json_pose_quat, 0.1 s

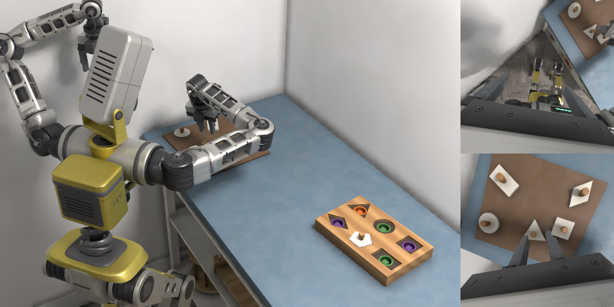R 476 -109 103, 25 -2 -97, -5 -100 0, 34. L 281 160 378, 0 0 -100, 0 -100 0, 110. Base. Camera -1077 -863 1214, 75 32 -58, 39 -92 -1
{"right": {"position": [0.476, -0.109, 0.103], "rotation": [0.005, 0.991, -0.025, 0.128], "gripper": 0.034}, "left": {"position": [0.281, 0.160, 0.378], "rotation": [0.000, 1.000, 0.000, 0.000], "gripper": 0.110}, "base": [0.000, 0.000, 0.000]}

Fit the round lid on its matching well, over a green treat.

{"right": {"position": [0.498, -0.060, 0.103], "rotation": [-0.002, 0.991, -0.013, 0.135]}, "left": {"position": [0.282, 0.160, 0.378]}}
